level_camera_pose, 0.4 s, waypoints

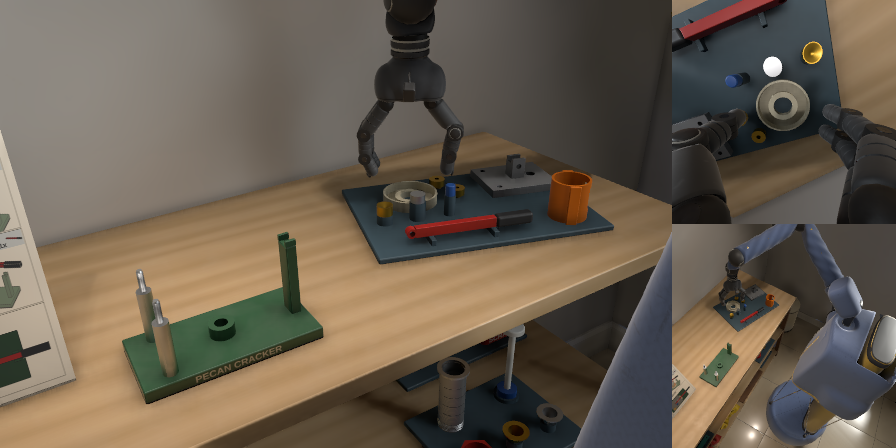R 105 399 983, 0 100 0, -98 0 17, 101, tips 0 -63 177, 15 61 178, -15 61 178. Camera 481, -2 46 89, 100 4 0
R526600496500600500402500517101t500500500i500500500m500500500

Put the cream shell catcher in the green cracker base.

R527602496500600500403500522101
